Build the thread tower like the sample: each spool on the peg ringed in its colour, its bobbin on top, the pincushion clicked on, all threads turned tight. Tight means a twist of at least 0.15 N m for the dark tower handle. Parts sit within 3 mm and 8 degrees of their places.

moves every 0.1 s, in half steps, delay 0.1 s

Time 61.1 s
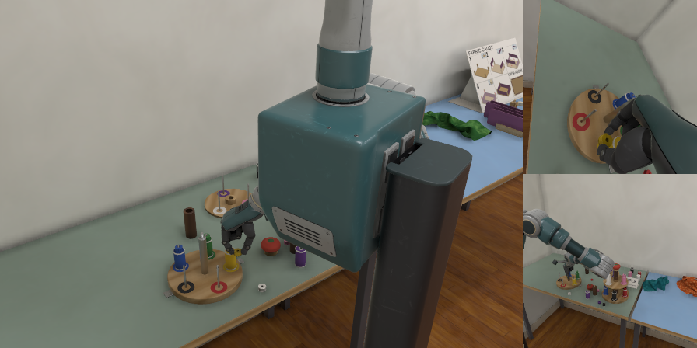C529 R484687495500600500400500503006t516532624i516561625m507544563r490542557l478542552e587624509

R477506538
R488524516
R498522502
hold
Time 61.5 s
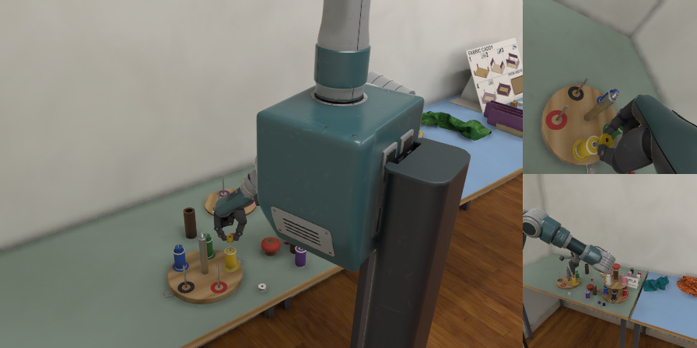C529 R479688505501600500400501503006t516532624i516561625m507545562r490543556l478542551e583624512

hold
hold
hold
R499504496
R497508496
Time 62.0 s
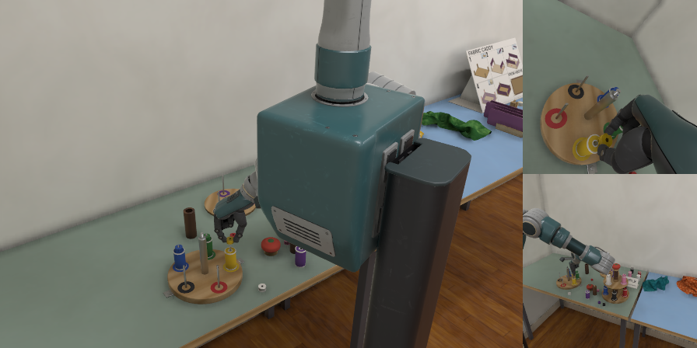C529 R479689505500600500400500503006t516532624i516561625m507545562r490543556l478542551e583624511

R497512496
R499512496
R501510496
R501510496
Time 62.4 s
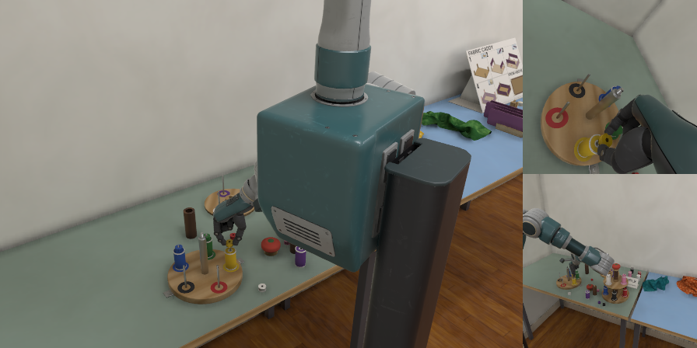C529 R478691505500600500400500503006t516532624i516561625m507545562r490543556l478542551e582625511

R500512498
R500512498
R500510498
R499510496
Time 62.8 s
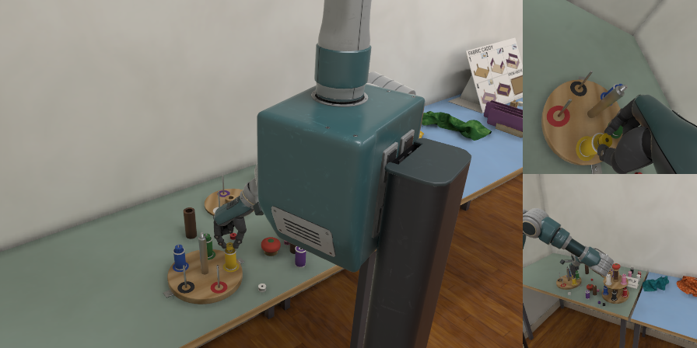C529 R478694505500600500400500503006t516532624i516561625m507545562r490543556l478542551e582626510

R499510496
R500508498
hold
hold
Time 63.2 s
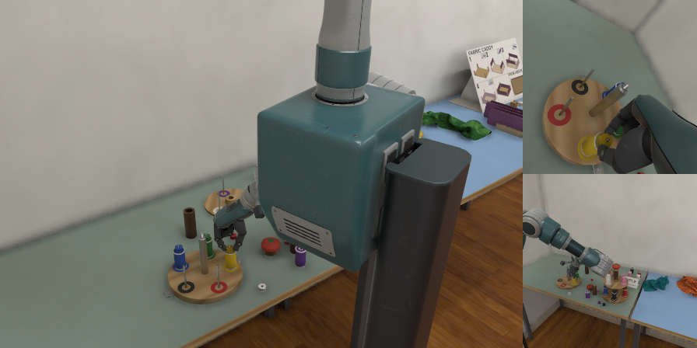C529 R478695505500600500400500503006t516532624i516561625m507545562r490543556l478542551e582627509

R500500498t500510498i502490497
R500498498t500504499i501496499
Rt500499500i500501500
hold
Rt500499500i499502500
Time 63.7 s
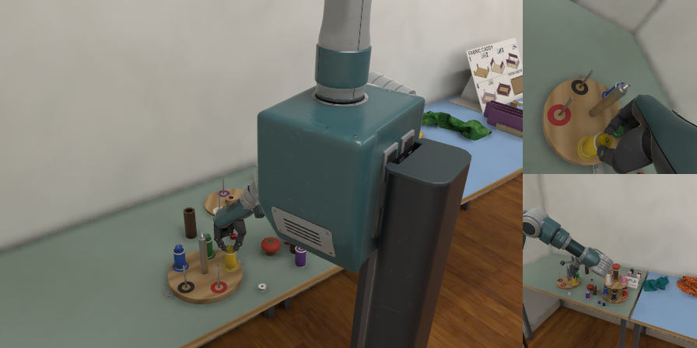C529 R478695505500600500400500503008t516530624i516562626m507545562r490543556l478542551e582627509

Rt500498500i499502500
Rt500496500i500505500m500500501
Rt500494500i500506500m500500502r500500503l500498504
Rt500496500m500499507r500498506l500499503
Rr500496505l501498506
